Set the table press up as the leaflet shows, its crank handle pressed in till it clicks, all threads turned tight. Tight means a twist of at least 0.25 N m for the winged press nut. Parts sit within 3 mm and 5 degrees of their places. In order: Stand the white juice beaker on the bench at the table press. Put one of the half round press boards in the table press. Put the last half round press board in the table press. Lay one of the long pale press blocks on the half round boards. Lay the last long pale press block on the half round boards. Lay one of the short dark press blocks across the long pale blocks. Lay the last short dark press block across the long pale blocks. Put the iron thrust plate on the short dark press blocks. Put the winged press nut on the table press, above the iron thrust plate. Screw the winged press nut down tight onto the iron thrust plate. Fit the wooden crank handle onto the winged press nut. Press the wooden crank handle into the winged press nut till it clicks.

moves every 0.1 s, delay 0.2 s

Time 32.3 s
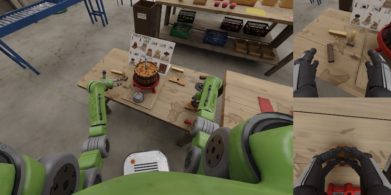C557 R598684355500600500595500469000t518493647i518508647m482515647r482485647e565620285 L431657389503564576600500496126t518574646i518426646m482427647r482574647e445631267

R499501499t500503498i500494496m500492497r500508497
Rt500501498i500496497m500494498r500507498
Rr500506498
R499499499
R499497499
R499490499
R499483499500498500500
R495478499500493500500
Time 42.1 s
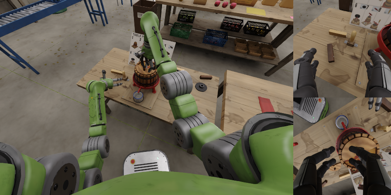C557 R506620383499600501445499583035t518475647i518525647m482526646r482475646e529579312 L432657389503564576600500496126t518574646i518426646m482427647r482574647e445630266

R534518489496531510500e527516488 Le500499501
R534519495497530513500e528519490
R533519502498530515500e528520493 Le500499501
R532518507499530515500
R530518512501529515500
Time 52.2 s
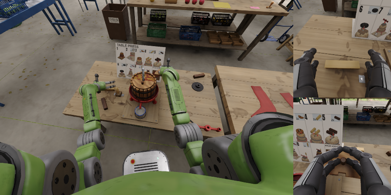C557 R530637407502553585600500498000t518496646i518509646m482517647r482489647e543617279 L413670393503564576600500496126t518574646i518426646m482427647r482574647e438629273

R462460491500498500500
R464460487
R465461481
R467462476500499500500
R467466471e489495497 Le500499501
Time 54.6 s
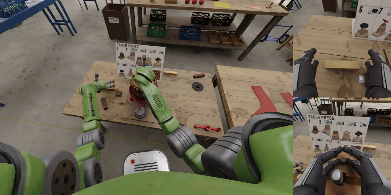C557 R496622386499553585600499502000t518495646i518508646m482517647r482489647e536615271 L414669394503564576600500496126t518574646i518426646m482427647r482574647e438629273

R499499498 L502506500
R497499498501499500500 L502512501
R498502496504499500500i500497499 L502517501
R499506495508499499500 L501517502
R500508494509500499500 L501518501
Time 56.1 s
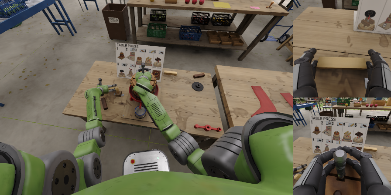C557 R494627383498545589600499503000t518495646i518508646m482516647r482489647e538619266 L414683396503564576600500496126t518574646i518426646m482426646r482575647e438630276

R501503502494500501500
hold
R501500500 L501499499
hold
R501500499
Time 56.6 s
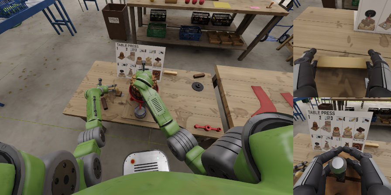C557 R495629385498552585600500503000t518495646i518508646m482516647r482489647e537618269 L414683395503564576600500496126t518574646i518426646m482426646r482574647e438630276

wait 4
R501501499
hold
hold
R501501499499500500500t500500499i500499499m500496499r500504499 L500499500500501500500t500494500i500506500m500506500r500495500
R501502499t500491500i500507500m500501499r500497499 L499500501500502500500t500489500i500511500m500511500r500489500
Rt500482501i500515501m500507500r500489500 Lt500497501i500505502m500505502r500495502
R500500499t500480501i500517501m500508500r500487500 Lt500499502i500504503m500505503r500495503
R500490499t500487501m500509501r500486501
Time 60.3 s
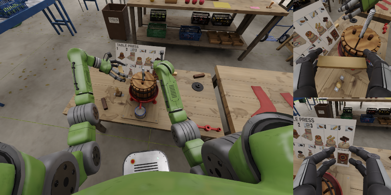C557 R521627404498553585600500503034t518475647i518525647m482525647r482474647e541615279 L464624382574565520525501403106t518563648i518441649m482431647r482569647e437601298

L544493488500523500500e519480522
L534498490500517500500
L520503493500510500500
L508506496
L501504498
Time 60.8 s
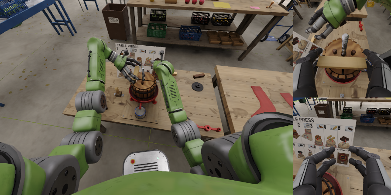C557 R521627404497553585600500503034t518475647i518525647m482525647r482474647e541616279 L486622376576564490486501401106t518563648i518441649m482431647r482569647e445595306

hold
hold
hold
hold
hold
R499499499
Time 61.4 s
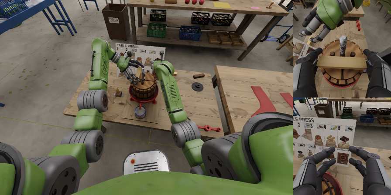C557 R521627404497553585600500503034t518475647i518525647m482525647r482474647e541616279 L487623375576564489485500401106t518563648i518441649m482431647r482569647e445595306

hold
hold
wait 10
L499499498500498500500
L498500497
L498504497500498500500
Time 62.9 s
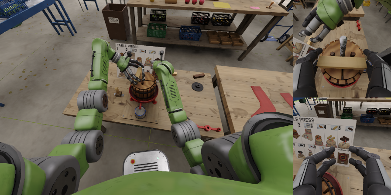C557 R521627404497553585600500503034t518475647i518525647m482525647r482474647e541616279 L487623375576564489486500401106t518563648i518441649m482431647r482569647e445596306

L499508498
L499511499
L500509499
L500506499
L500504499
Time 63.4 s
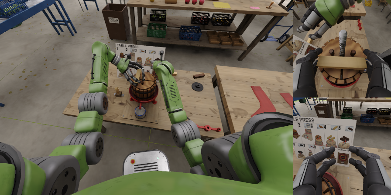C557 R521627404497553585600500503034t518475647i518525647m482525647r482474647e541616279 L486627375576564490487500401106t518563648i518441649m482431647r482569647e445598305

hold
L500500499
hold
hold
hold
L500499498
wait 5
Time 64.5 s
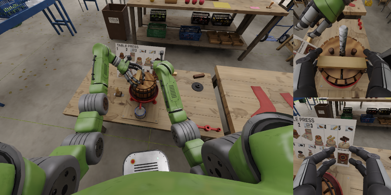C557 R521627404497553585600500503034t518475647i518525647m482525647r482474647e541616279 L486629375576564491487500401106t518563648i518441649m482431647r482569647e445599304

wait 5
R509498498500505500500t500494500i500506500m500505500r500495500 L500500499t500501500i500499500m500508502r500492502
R518498498500510500500t500489500i500511500m500511500r500489500 Lt500505499i500493499m500503501r500498501
R522498498500513500500t500484500i500516500m500516500r500484500 Lt500510498i500487498m500497500r500503500
R521499498500512500500t500483500i500518500m500518500r500482500 Lt500510499i500487498m500495500r500505500
R513499498501508500500t500482500i500519500m500519500r500482500 Lt500506499m500495500
R506499498t500482500i500519500m500519500r500482500 L499498499i500497499m500498500
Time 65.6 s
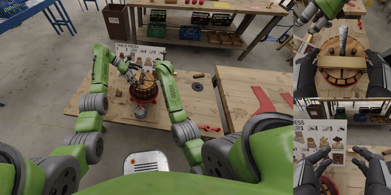C557 R529627404510553584599500488065t518459647i518540647m482540647r482460647e541615279 L486629375576564490487500401126t518572647i518429648m482428647r482572647e445599305

Rt500482500i500518500m500518500r500482500 L491492499
Rt500481499i500518499m500518499r500481499 L480485499500499499500
Rt500486500i500516499m500516499r500483499 L466483494500492498500
Ri500511499 L454486487500485497500
Rt500495500 L448492479500481497500
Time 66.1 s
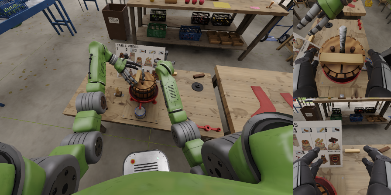C557 R530627404513553584599500485123t518430646i518569647m482569647r482431647e541616279 L479624375577564494491500400126t518574647i518426647m482426647r482574647e441597303

Rt500498500 L448498474500481496500
L450503472500481496500
L451505472500481496500e487523459
L451506472500481496500e490522460
L451507472500481496500e492519461
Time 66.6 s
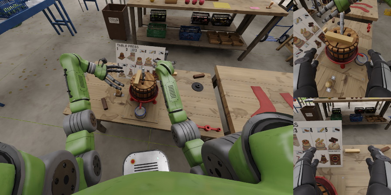C557 R530626404513553584599500485126t518426647i518574646m482574646r482426646e541615279 L453623364578559521526501403126t518574647i518426647m482426647r482574647e433607282

Re500499501 L451506471501481497500e495516464
L453506472501482497500
L461505476501485498500
L471504483501488498500
L484502491
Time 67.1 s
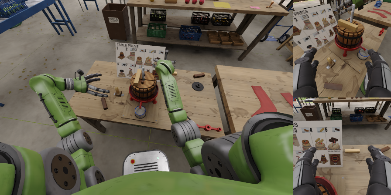C557 R530625404513553584599500485126t518426647i518574646m482574646r482426646e541615280 L429625351571554546555500416126t518574647i518426647m482426647r482574647e431614264

L494501496500498500500
hold
hold
B501500500
B506499496
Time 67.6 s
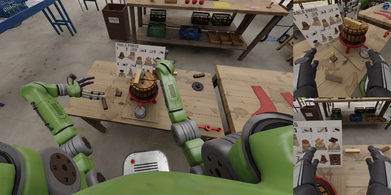C557 R530626404513553584599500485126t518426647i518574646m482574646r482426646e541615280 L425626349568553551560500420126t518574647i518426647m482426647r482574647e431615262

B516498488
B528495478
L502501504 B539493470
B547491464
B553491460
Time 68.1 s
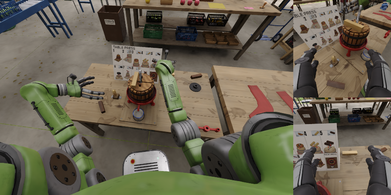C557 R530625405513552584599500485126t518426647i518574646m482574646r482426646e542615282 L425625350568553551560500420126t518574647i518426647m482426647r482574647e431615264

B555490458
B555490458
B552490460
B547491464
B538493470
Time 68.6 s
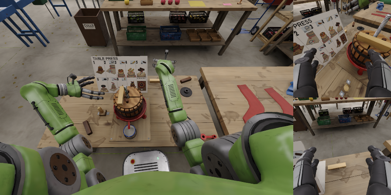C557 R530626404513553584599500485126t518426647i518574646m482574646r482426646e541615279 L425626349568553551560500420126t518574647i518426647m482426647r482574647e431615261

R501498498500500500500 B528495478
B517497487
hold
hold
hold
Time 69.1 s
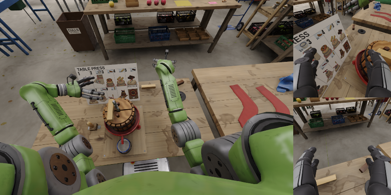C558 R530626403512553584599500485126t518426647i518574646m482574646r482426646e541615278 L425626348568553550560500420126t518574647i518426647m482426647r482574647e431615260

R500500499
hold
hold
hold
hold
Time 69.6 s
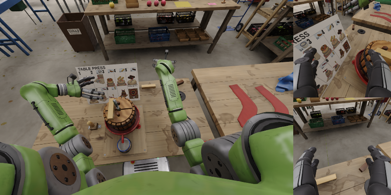C557 R530626404513553584599500485126t518426647i518574646m482574646r482426646e541615280 L425626349568553551560500420126t518574647i518426647m482426647r482574647e431615262

hold
hold
R494509498500498500500
R486520497499496500500
R480529496498494500500
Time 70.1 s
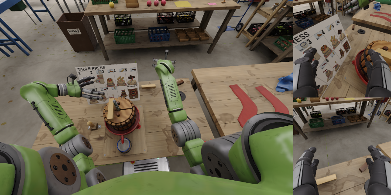C557 R529626404512553584599500486126t518426647i518574646m482574646r482426646e541615280 L425626349568553551560500420126t518574647i518426647m482426647r482574647e431615262

R476532495498493500500
R474535494498493501500
R474536494498493501500
R475535494498493500500
R475536494498493500500
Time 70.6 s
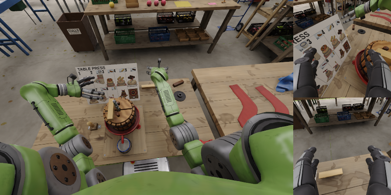C557 R517643402502556583600500497126t518426647i518574646m482574646r482426646e540619277 L425626349568553551560500420126t518574647i518426647m482426647r482574647e431615262

R476537495499492500500
R478537495499492500500
R483534496499494500500
R490530497499496501500
R496521498499498501500
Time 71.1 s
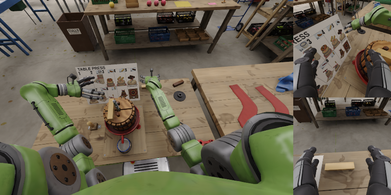C557 R505662399493558581600499509126t518426647i518574646m482574646r482426646e538624277 L425626349568553551560500420126t518574647i518426647m482426647r482574647e431615262

R499513498
R500505499
hold
hold
hold
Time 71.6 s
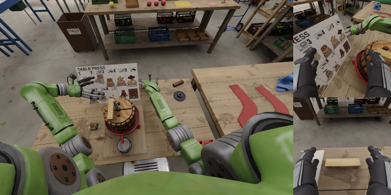C557 R503669399491559580599500511126t518426647i518574646m482574646r482426646e538625277 L425626349568553551560500420126t518574647i518426647m482426647r482574647e431615262

hold
hold
R502499500
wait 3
R501505500
R501512501
R501517501
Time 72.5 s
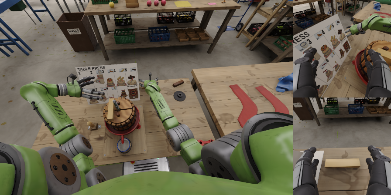C557 R504669399491559580599500511126t518426647i518574646m482574646r482426646e538625278 L425626349568553551560500420126t518574647i518426647m482426647r482574647e431615262

R501519501
R501518501
R501515502
R500513501
R500510500
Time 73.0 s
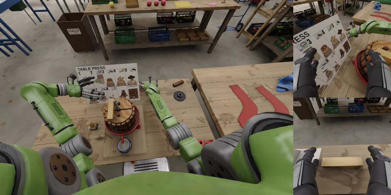C557 R504678400491559580599500511126t518426647i518574646m482574646r482426646e537627280 L425626349568553551560500420126t518574647i518426647m482426647r482574647e431615262

R500507500
R501505500
hold
hold
hold
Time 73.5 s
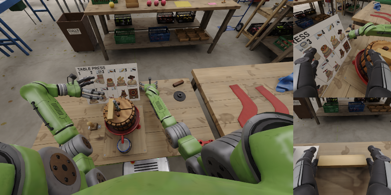C557 R504682401491559580599500511126t518426647i518574646m482574646r482426646e537628281 L425626349568553551560500420126t518574647i518426647m482426647r482574647e431615262

R501500499500499500500t500506500i500494500m500494500r500507500
R502501499t500511500i500489500r500511500
Ri500495500m500494500r500505500
Rt500502500i500495500m500500501r500498501
Rt500500499m500499501r500497501
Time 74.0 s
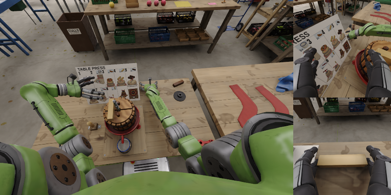C557 R504683401491559580599500512116t518434647i518566647m482570646r482432646e537628281 L425626349568553551560500420126t518574647i518426647m482426647r482574647e431615262

hold
Rt500501500m500498501r500502501
Rt500501501i500494501m500492502r500508502
R500498499t500503502i500492502m500490503r500510503
R500495499t500503501i500492501m500490502r500510502
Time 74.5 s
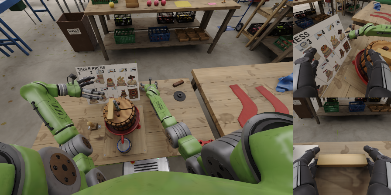C557 R504683401491559580599500512110t518436647i518562647m482569647r482430647e537628281 L425626349568553551560500420126t518574647i518426647m482426647r482574647e431615262

R500489499t500503501i500495501
R501483498501499500500
R503475493500494500500
R505469485500489500500
R507463476500482500500
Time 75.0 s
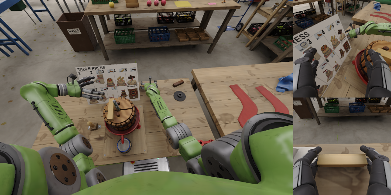C557 R504677400488559580599500515099t518439648i518554648m482568647r482431647e539627278 L425626349568553551560500420126t518574647i518426647m482426647r482574647e431615262

R509461468500477500500
R511459466500474500500
R512460466500473500500
R513461467500472501500
R513461466500472501500
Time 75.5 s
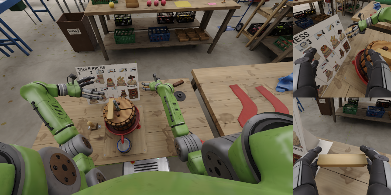C557 R508658385460559570586500550099t518440648i518554648m482568647r482431647e546623265 L425626349568553551560500420126t518574647i518426647m482426647r482574647e431615262

R508461463500473501500
R500463461500474500500
R488465462500476500500
R478467464500477500500e500491503
R471470466499479500500e499495505
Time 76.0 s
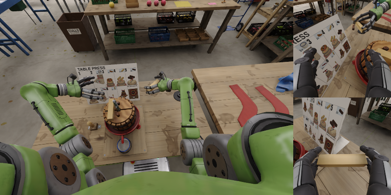C557 R508639366433559546556499583099t518440648i518554648m482568647r482431647e549618262 L425626349568553551560500420126t518574647i518426647m482426647r482574647e431615262

R468473467499480500500e498500507 Le500500501
R467474466499481500500e497499505
R468475463499482501500e497497502
R471477459500483501500e497499499 Le500498500
R474479456500484500500e497500495
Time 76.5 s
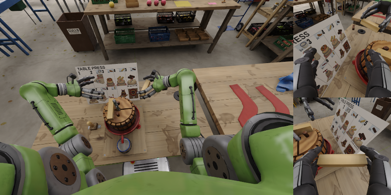C557 R493625348422559521526499597099t518440648i518554648m482568647r482431647e547616263 L425625349568553551560500420126t518574647i518426647m482426647r482574647e431615262

R475480455499484500500e497502497 Le500498500
R474481456499484500500e497500499 Le500498500
R471488457499483500500
R468495461499483500500
R470507473499488501500
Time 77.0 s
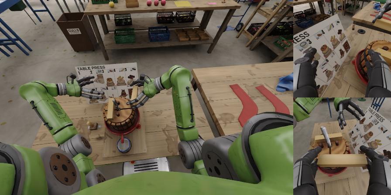C557 R479615326419559500499499600099t518440648i518554648m482568647r482431647e546616261 L425625349568553551560500420126t518574647i518426647m482426647r482574647e431613262

R476516486
R485516494
R493510497
R498504498500500500500
R500501499
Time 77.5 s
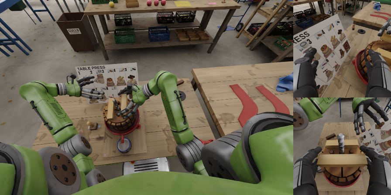C557 R468620318419558490488500599099t518440648i518554648m482568647r482431647e545618260 L425625349568553551560500420126t518574647i518426647m482426647r482574647e431613262

hold
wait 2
R501504499500499500500
R502509498
R502511499
R501509499
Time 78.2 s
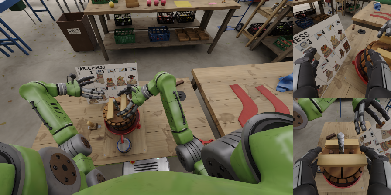C557 R468622318420559490487500599099t518440648i518554648m482568647r482431647e545619260 L425625349568553551560500420126t518574647i518426647m482426647r482574647e431613262

R501506499
R501505499
hold
R501501499
hold
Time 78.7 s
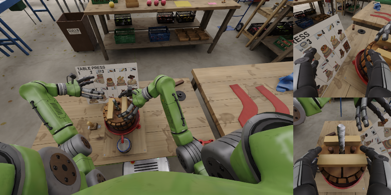C557 R468626318420559490487500599099t518440648i518554648m482568647r482431647e545620259 L425625349568553551560500420126t518574647i518426647m482426647r482574647e431613262

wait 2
Rt500499500i500502500m500492502r500508502
R501500499t500494500i500509500m500498502r500503502
Rt500488499i500517499m500504501r500497501
Rt500488498i500517498m500505500r500495500
Rm500504499
R502499500
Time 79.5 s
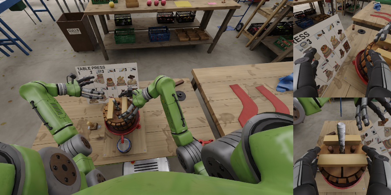C557 R468626318420559490487500599120t518430648i518566648m482571647r482428647e546620259 L425625349568553551560500420126t518574647i518426647m482426647r482574647e431613262

R510493501m500501500
R521487504500501500500
R534489513500505500500
R543495524500510500500
R545504532500513500500
